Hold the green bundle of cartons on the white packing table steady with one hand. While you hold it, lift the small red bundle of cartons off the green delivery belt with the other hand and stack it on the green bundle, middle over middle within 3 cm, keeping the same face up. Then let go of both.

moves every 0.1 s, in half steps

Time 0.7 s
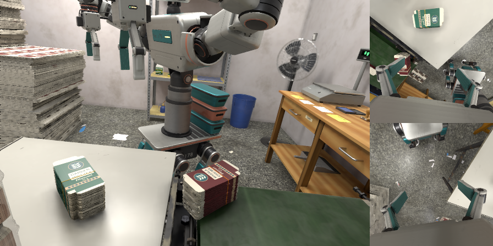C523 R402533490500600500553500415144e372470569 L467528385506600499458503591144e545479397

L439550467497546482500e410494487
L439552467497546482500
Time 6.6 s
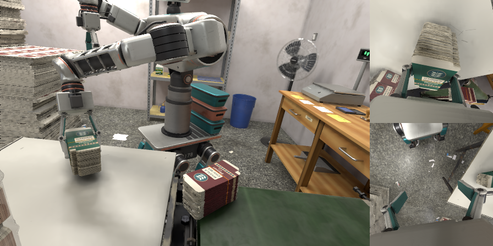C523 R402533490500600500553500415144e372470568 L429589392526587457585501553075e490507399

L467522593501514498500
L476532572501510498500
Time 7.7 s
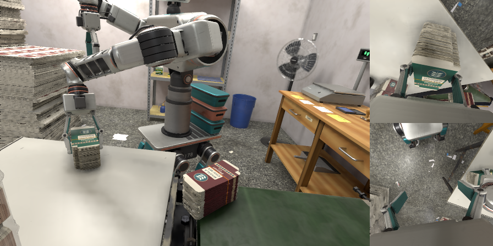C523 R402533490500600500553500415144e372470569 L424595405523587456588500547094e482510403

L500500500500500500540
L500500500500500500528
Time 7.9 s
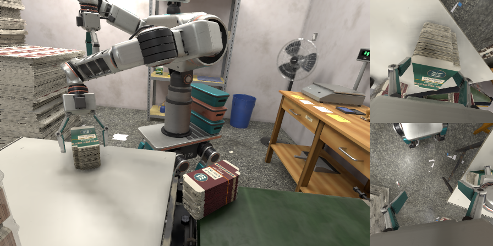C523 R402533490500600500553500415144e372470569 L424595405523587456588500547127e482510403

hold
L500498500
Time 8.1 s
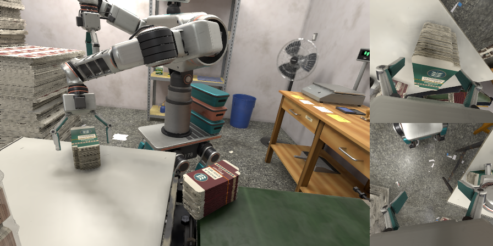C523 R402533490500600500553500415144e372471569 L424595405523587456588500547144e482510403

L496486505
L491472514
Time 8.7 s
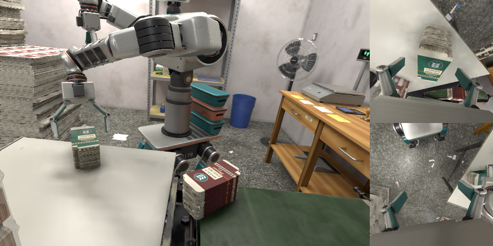C523 R402533490500600500553500415144e372470568 L422585409523587456588500547144e479503404

L484430531
L489450522
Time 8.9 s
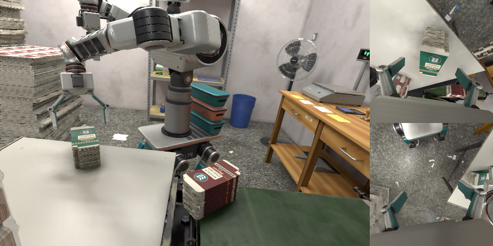C523 R402533490500600500553500415144e372470568 L420578412523587456588500547144e478498405

L494470513
hold
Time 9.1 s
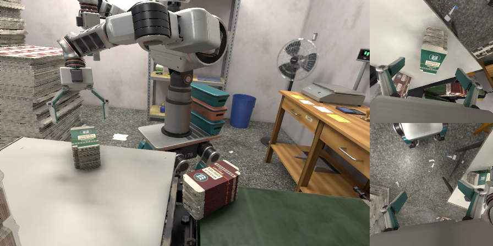C523 R402533490500600500553500415144e372471568 L419575414523587456588500547144e477496406

hold
hold
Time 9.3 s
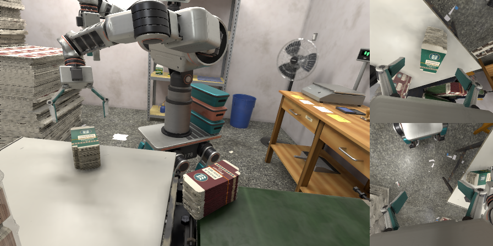C523 R402533490500600500553500415144e372471569 L419574414523587456588500547144e477495406

hold
R500502500
R499508496500502500500
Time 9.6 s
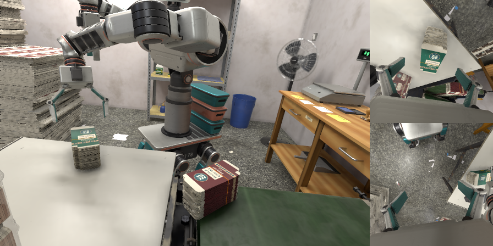C523 R402533490500600500553500415144e372470569 L419574414523587456588500547144e477495406

R499520489498506499500
R498534480496512499500
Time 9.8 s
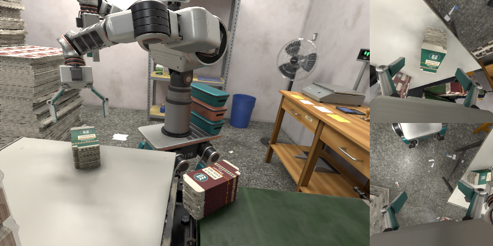C523 R402534489500600500552500415144e372471568 L419574414523587456588500547144e477495406

R495548467490520497500e487548488
R491554449482528497500e480568492
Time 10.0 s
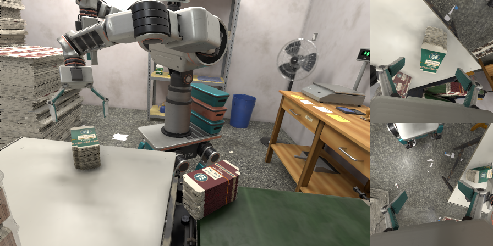C523 R401538486501600497547497412144e371474567 L419574414523587456588500547144e477495406

R484556430473536494500e477582493
R478556414465544491500e476592497
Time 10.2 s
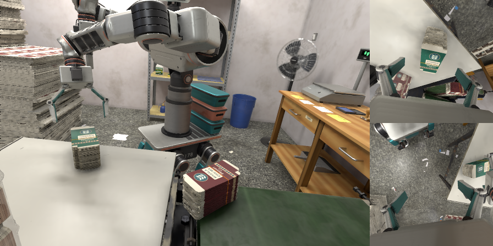C523 R400543480502599490538490408144e370480566 L419574414523587456588500547144e477495406

R474554402458552487500e477602501
R469556396455558482500e478612504
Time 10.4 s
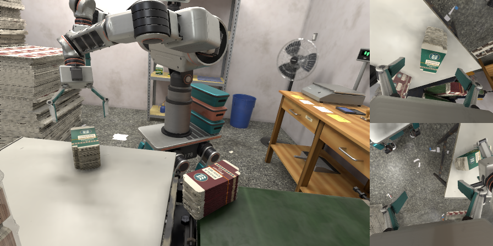C523 R398547473503598479524479405144e368488566 L419574414523587456588500547144e477495406

R464554393453564477500e481622509
R466554393451568470500e488630513
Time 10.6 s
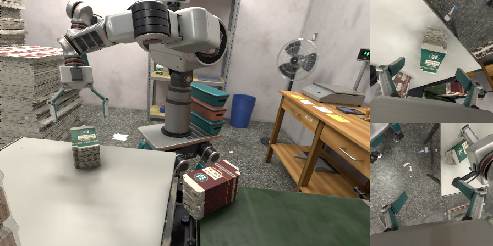C523 R395552464504594466505466406144e366497566 L419574414523587456588500547144e477495406

R483548399454566461500e496636511
R514540406458558447500
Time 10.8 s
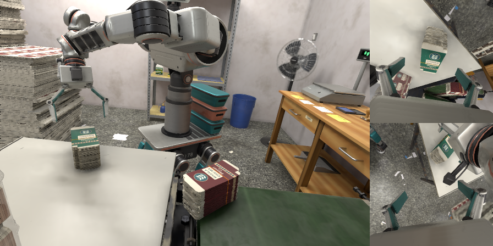C523 R394555456507588454484455412144e366507566 L419574414523587456588500547144e477495406

R542532417465548437500
R554526425469542430500
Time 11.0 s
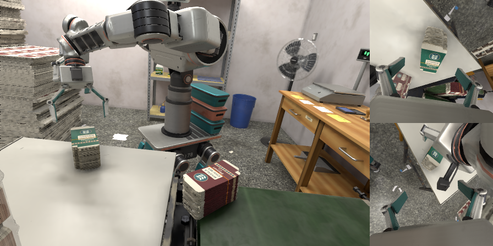C523 R398558449515582444465452420144e367518566 L419574414523587456588500547144e477495406

R554520433474540427500
R545514443478538428500
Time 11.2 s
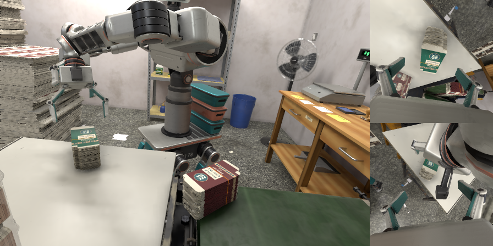C523 R402560444524574437447456428144e369528566 L419574414523587456588500547144e477495406

R536510450482536430500
R526506458488536429500
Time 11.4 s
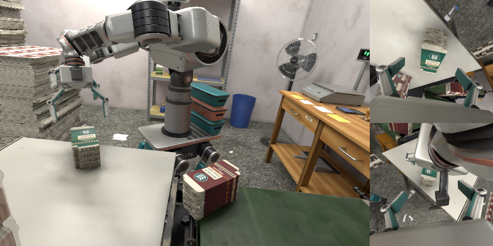C523 R405560440531565431432464435144e372537566 L419574414523587456588500547144e477495406

R524502463495536429500
R520496469502532434500
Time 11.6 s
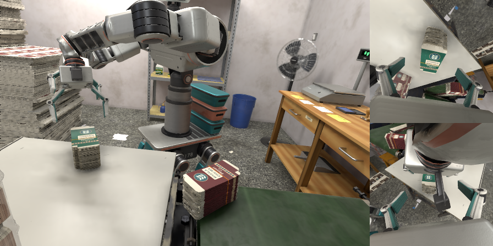C523 R407560437536558427421478443144e376544566 L419574414523587456588500547144e477495406

R516494476503526442500
R510494482505520458500
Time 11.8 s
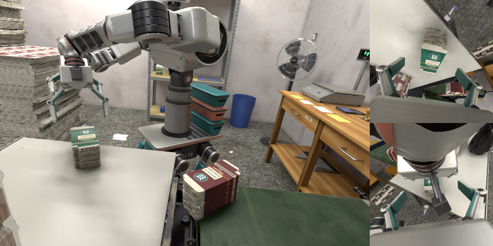C523 R408560435540553425414492449144e379548565 L419574414523587456588500547144e477495406

R505498491502512473500
hold
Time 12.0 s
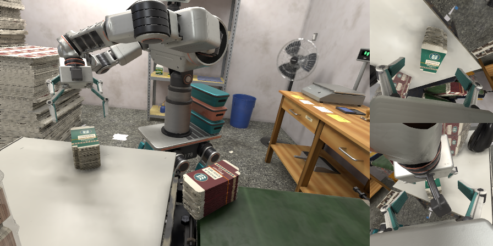C523 R408560434541550424412499452144e380550565 L419574414523587456588500547144e477495406

hold
hold
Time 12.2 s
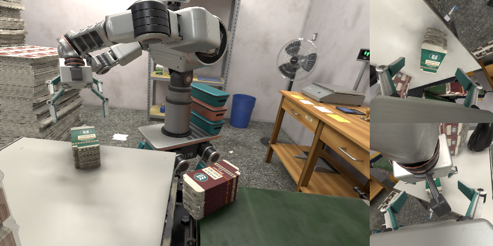C523 R408560434542550424412500452144e381551565 L419574414523587456588500547144e477495406

R501502498 L512496495501496502500
R501504498 L528490490502490507500
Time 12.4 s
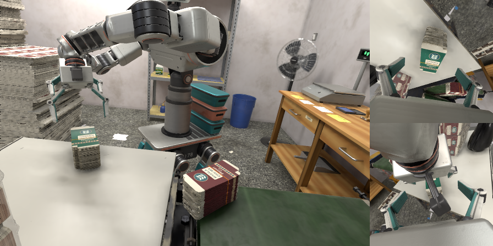C523 R408560434542550424412500452144e381551565 L420574414523587456588500548144e477495406

R503508497 L556480480504480514500
R504512495 L582474471504470520500
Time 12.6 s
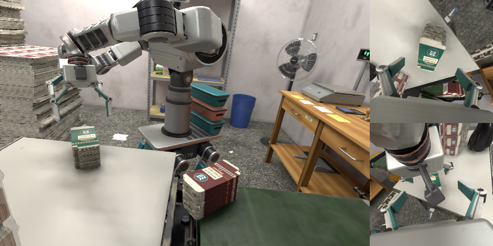C523 R408560434542550424412500452144e381551565 L425572412522588458585503552144e481494404

R504516495 L601468464505464525500
R504518493 L612464461506460527500
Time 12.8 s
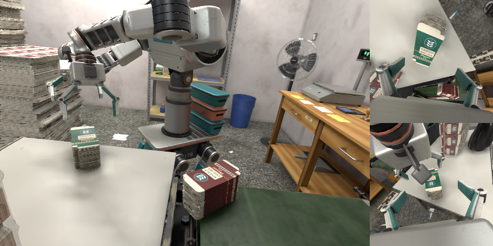C523 R409562434541550424412500452144e381552565 L433570409519590461579509561144e491492400

R504518493 L615464460508458528500
R504518493 L617464461508458528500
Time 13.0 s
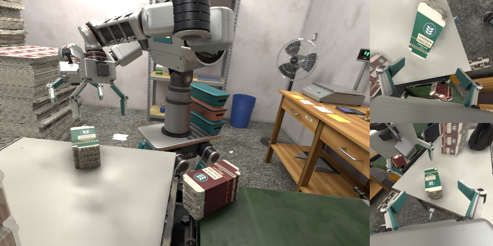C523 R409563433542550424412500452144e382552564 L442567406516592466570514570144e504490395

R504520493 L617464459508458528500
R504520493 L617466459506458527500
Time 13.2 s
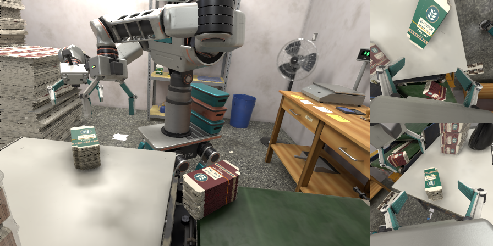C523 R409565432542550424412500452144e383553564 L451564403512594469561518577144e518490393

R504520495 L617468459506456527500
R504520495 L620470457507456525500
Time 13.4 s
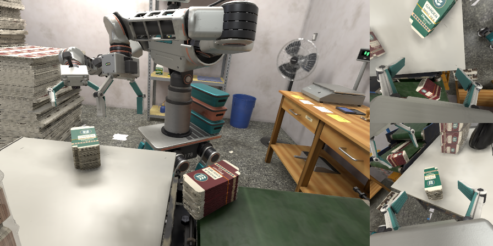C523 R410566432542550424412500452144e383553564 L461561399508596472550521584144e532492393

R504520493 L620470457509456526500
R504518493 L618472457508458528500
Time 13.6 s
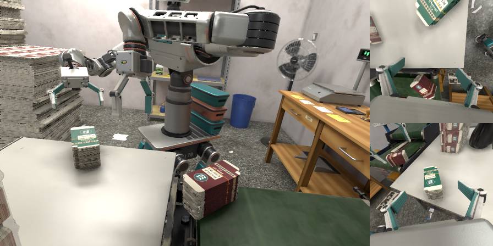C523 R410568431542550424412500452144e384554564 L470559396504597475537522590144e547495395

R504518493 L618474455506458527500
R504518493 L618476455506458527500
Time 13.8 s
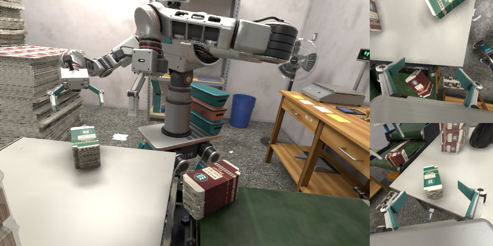C523 R410569431542550424412500452144e384554563 L480557392498597477525523594144e561500399

R504520493 L619478453506458527500
R504518493 L619482453506458527500
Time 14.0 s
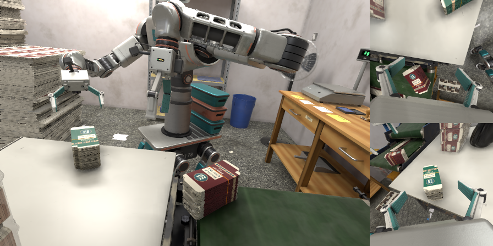C523 R411571430542550424412500452144e385555563 L489555388493597479512522597144e573506405

R504518493 L620486451506458527500e615582596
R502518492 L620490451506458527500e599584599
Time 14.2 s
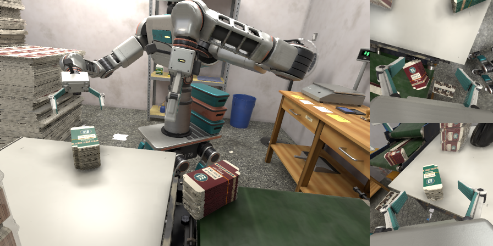C523 R411572430542550424412500452144e386555562 L499554385488597479499521598144e584513413

R502520492 L618498448506458527500e581584598
R502518492 L617506446506458527500e570580599
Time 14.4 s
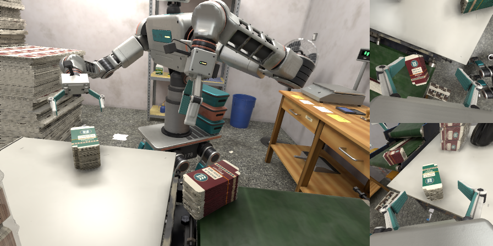C523 R411574429542550424412500452144e386556562 L508553380482596480486518597144e591520421

R504518493 L616518443506458527500e553580594
R504518493 L609530444506458527500e538578587
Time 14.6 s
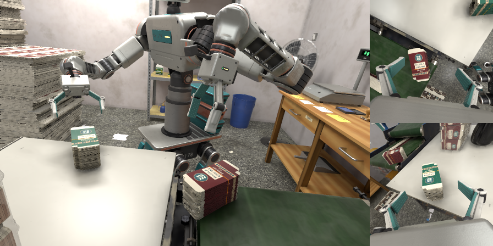C523 R411575428542550424412500452144e387556562 L517555376477595479474515595144e596526429

R505518491 L599550443506458527500e523584580
R505518491 L582570446506458527500e511588574
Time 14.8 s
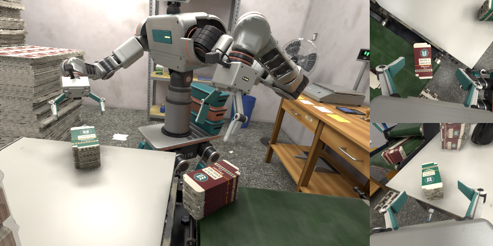C523 R412577428542550424412500452144e388557561 L525558371472594478462510592144e598533436

R504518493 L554586454507460525500e498586562
R502516492 L528588465506464523500e487580548
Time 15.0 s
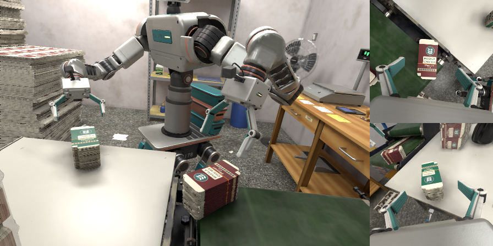C523 R412578427542550424412500452144e389557561 L530565368468592477451505587144e599540441

R501512496 L507574477503472518500e484566537
R501508496 L498554485502482513500e486548525
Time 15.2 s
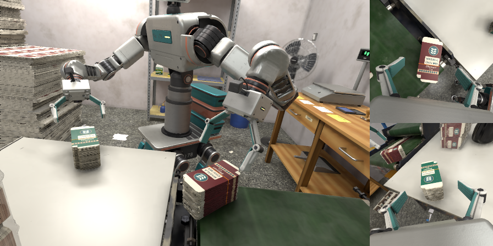C523 R412579427542550424412500452144e389558560 L530572366465591476445501583144e597546444

L496532493500490506500e493528517
Le496514507
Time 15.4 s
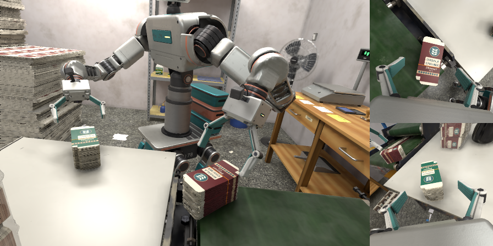C523 R412579427541550424412500452144e389558560 L530574365464590475442500582144e597549446

hold
R500502500
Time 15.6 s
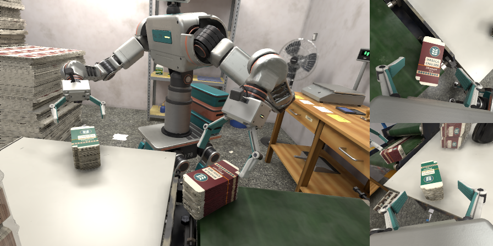C523 R412579427541550424412500452144e389558560 L530574365464590475442500582144e596549446

hold
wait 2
R500500500e485482502
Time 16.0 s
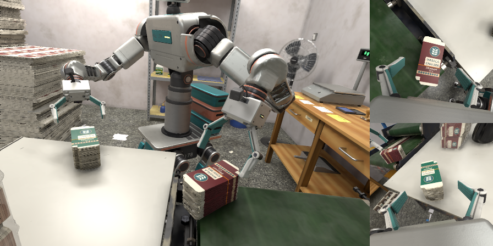C523 R412580427541550424412500452144e389558560 L530574365464590474442500581144e596549446

Re472468504
Re463456503
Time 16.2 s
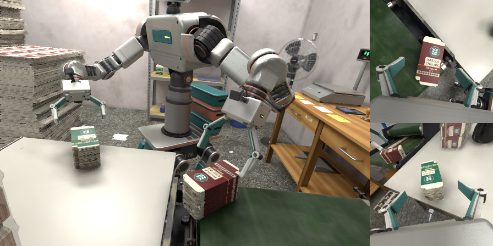C523 R413579426542550424412500452144e388556560 L530574365464590474442500582144e596549446

R500502500e466458502 L500504500
R504514495e483472495 L497512497
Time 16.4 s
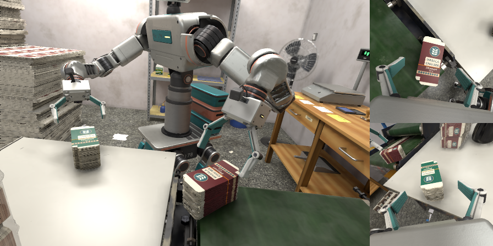C523 R413579426541550424412500452144e385553561 L530574365464590474442500582144e596549446

R506528487e502492488 L493526496e503498503
R512550474e527510475 L488548492e509490505
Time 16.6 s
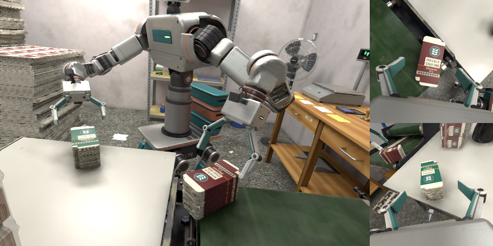C523 R413581426541550424412500452144e384551560 L530576365464590474442500582144e596550446

R519568466e542522465 L483568488e513484504
R522576461 L481576486e506492502
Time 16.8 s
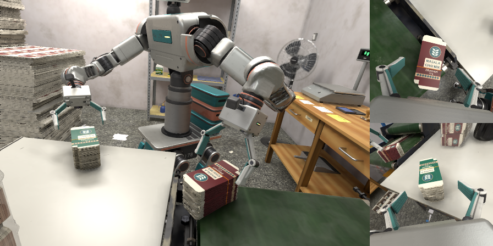C523 R414586423542550424412500452144e387552557 L528581364465590475442500581144e597548446

R520574462 L483572486e502498501
R516560469 L486558490e502498501
